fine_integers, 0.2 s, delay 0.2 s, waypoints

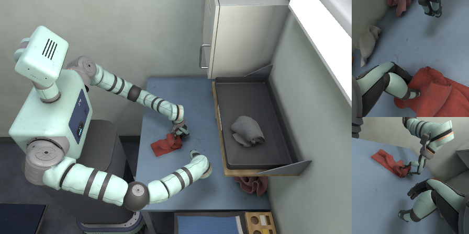R 547 -45 62, 0 8 -100, -7 99 8, 40, tips 12 13 104, 17 66 105, 4 66 105. L 476 125 20, -44 -3 -90, -90 -7 44, 10, tips 13 -22 106, 18 -45 106, 3 -43 107. Base. Camera 488 -590 1072, -2 63 -77, 100 0 -2
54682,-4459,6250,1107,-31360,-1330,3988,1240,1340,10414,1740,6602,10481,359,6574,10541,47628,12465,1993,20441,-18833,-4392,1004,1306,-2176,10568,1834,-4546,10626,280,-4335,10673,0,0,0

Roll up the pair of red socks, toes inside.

54713,-4443,6248,871,-31364,-1291,4022,1228,1351,10414,1738,6597,10484,409,6671,10517,47921,12555,2388,21088,-18948,-3759,54,1596,-5479,9228,1611,-2460,9682,461,-3057,10037,0,2,0
